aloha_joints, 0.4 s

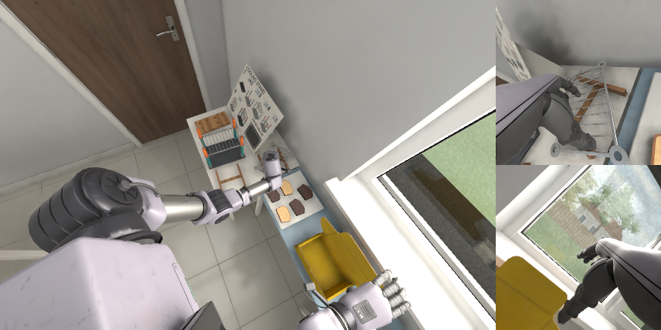R joints -25 3 140 158 40 -165, 427 -211 1128, 62 -24 -74, 75 -7 65, 96, tips 15 -12 123, 26 105 124, 5 106 125, -16 106 122, -40 102 103. L joints 19 -1 46 -40 -45 70, 550 329 823, 1 0 -100, -69 -72 -1, 57, tips 15 2 125, 25 -95 126, 5 -43 74, -11 -41 66, -27 -38 59. Torso joints 630. Base. Head 55 65. Camera 195 50 1722, 24 35 -90, 82 -57 0
[0.333, -0.015, 0.807, -0.696, -0.783, 1.229, 0.59, 0.015, 0.002, 0.125, 0.025, -0.095, 0.126, 0.005, -0.043, 0.074, -0.011, -0.041, 0.066, -0.027, -0.038, 0.059, -0.437, 0.049, 2.444, 2.754, 0.695, -2.882, 1.00, 0.015, -0.012, 0.123, 0.026, 0.105, 0.124, 0.005, 0.106, 0.125, -0.016, 0.106, 0.122, -0.040, 0.102, 0.103, 0.630, 0.000, 0.000, 0.000, 0.966, 1.127]

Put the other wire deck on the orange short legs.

[0.374, -0.010, 0.658, -0.768, -0.699, 1.333, 0.59, 0.015, 0.003, 0.124, 0.025, -0.095, 0.126, 0.005, -0.043, 0.074, -0.012, -0.041, 0.066, -0.027, -0.038, 0.059, -0.437, 0.049, 2.444, 2.754, 0.695, -2.881, 1.00, 0.015, -0.012, 0.123, 0.026, 0.105, 0.124, 0.005, 0.106, 0.125, -0.016, 0.106, 0.122, -0.040, 0.102, 0.103, 0.630, 0.000, 0.000, 0.000, 0.963, 1.127]
